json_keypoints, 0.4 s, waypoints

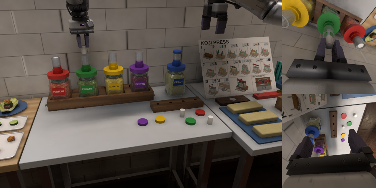R 160 -61 349, -1 1 -100, -98 17 1, 94. L 419 437 283, 0 0 -100, 9 100 0, 20. Base. Camera -560 677 515, 79 -43 -44, -47 -88 0
{"right": {"points": [160.8, -61.2, 469.5, 216.3, -70.4, 349.1, 104.0, -50.7, 349.8]}, "left": {"points": [419.0, 436.9, 403.1, 421.3, 456.9, 283.1, 417.6, 417.0, 283.1]}, "base": [0.0, 0.0, 0.000]}

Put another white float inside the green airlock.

{"left": {"points": [418.4, 435.4, 369.8, 420.4, 453.4, 249.8, 417.1, 417.5, 249.8]}, "base": [0.0, -0.1, 0.000]}
